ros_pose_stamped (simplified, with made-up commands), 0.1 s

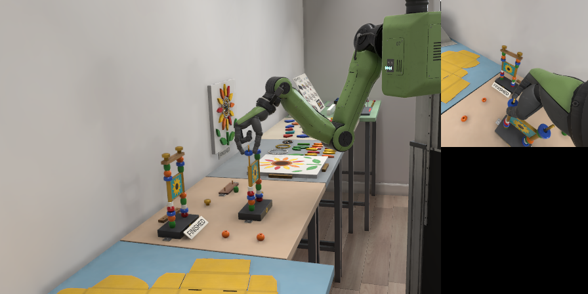R 565 -132 220, 15 35 -92, 90 -44 -1, 11, tips 16 28 125, 15 64 126, 7 43 67, -10 41 60. Base. Camera 1132 1143 554, -34 -91 -22, -93 36 -6
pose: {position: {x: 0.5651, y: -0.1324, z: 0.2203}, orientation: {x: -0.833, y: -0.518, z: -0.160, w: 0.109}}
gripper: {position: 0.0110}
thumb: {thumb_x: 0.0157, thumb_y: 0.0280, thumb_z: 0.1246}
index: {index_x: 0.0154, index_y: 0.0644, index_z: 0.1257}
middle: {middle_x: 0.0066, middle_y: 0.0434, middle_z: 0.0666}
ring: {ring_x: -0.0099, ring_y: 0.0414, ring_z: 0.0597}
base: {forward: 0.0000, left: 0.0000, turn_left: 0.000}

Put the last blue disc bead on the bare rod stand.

pose: {position: {x: 0.5651, y: -0.1326, z: 0.1922}, orientation: {x: -0.832, y: -0.520, z: -0.160, w: 0.109}}
gripper: {position: 0.0000}
thumb: {thumb_x: 0.0166, thumb_y: 0.0334, thumb_z: 0.1236}
index: {index_x: 0.0160, index_y: 0.0591, index_z: 0.1245}
middle: {middle_x: 0.0066, middle_y: 0.0435, middle_z: 0.0669}
ring: {ring_x: -0.0099, ring_y: 0.0414, ring_z: 0.0598}
